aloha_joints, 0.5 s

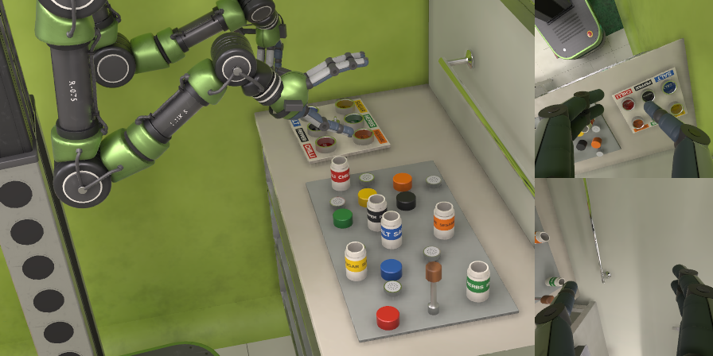R joints 4 -15 142 0 -88 0, 532 -263 443, 98 -6 -20, 20 -2 98, 126, tips 0 -75 146, 12 74 147, -12 74 147. L joints 0 -1 110 -33 -86 -126, 498 269 233, -1 1 -100, 53 85 0, 54, tips 0 36 145, 12 -35 147, -12 -35 147. Torso joints 793. Base. Camera 123 -1605 1246, 14 81 -57, 97 -24 -10
[-0.006, -0.013, 1.913, -0.579, -1.496, -2.205, 0.43, 0.000, 0.036, 0.145, 0.012, -0.035, 0.147, -0.012, -0.035, 0.147, 0.072, -0.265, 2.482, 0.002, -1.539, -0.007, 1.00, 0.000, -0.075, 0.146, 0.012, 0.074, 0.147, -0.012, 0.074, 0.147, 0.793, 0.000, 0.000, 0.000]

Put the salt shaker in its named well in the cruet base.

[-0.040, -0.033, 1.956, -0.601, -1.525, -2.190, 0.44, 0.000, 0.037, 0.145, 0.012, -0.035, 0.146, -0.012, -0.035, 0.146, 0.131, -0.290, 2.506, 0.048, -1.533, -0.047, 1.00, 0.000, -0.075, 0.146, 0.012, 0.074, 0.147, -0.012, 0.074, 0.147, 0.793, 0.022, -0.033, -0.147]
